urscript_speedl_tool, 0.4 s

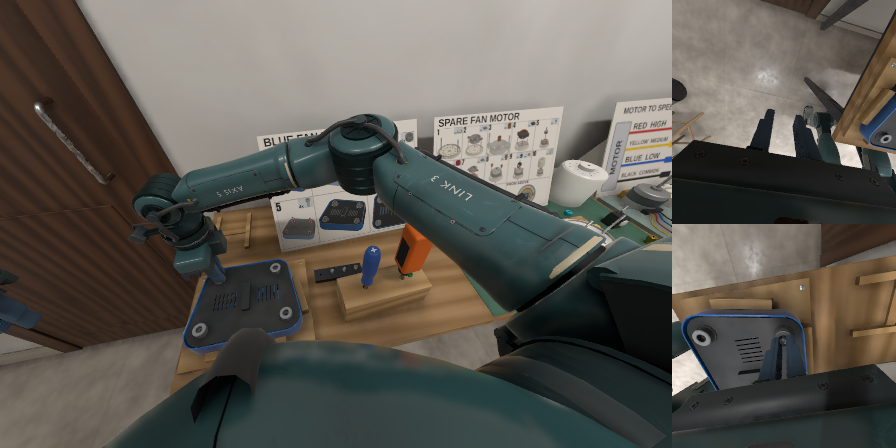R -256 423 261, 0 100 0, -28 0 96, 8. L -502 356 134, -1 100 -1, 98 1 21, 27. Base. Head -19 46. Camera 501, 0 72 70, 100 0 0

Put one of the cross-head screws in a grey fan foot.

speedl(in_tool([0.000, 0.000, 0.000, 0.00, 0.00, 0.00]), a=5) # right
rq_move(202) # right
speedl(in_tool([0.000, 0.000, 0.000, 0.00, 0.00, 0.00]), a=5) # left
rq_move(192) # left
set_base([0.000, 0.000, 0.000])
set_head([0.00, 0.00])
